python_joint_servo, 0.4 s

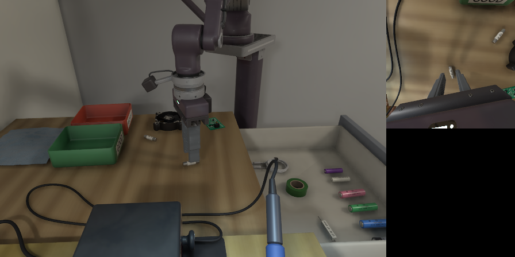R joints -24 60 -1 91 3 30 57, 535 134 813, -1 0 -100, -58 -82 1, 31. Camera 951 466 1163, -69 -54 -48, -60 80 -3
arm.servo_j([-0.425, 1.041, -0.025, 1.587, 0.046, 0.521, 0.989])
arm.gripper.move(0.031)

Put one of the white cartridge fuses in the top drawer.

arm.servo_j([-0.423, 1.053, -0.024, 1.585, 0.047, 0.504, 0.985])
